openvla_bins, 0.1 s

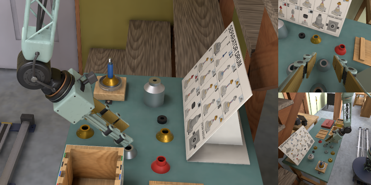R -51 116 1320, 64 53 55, 19 59 -79, 56. Camera 971, 3 -80 -60

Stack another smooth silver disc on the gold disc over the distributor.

130 131 130 128 128 128 80
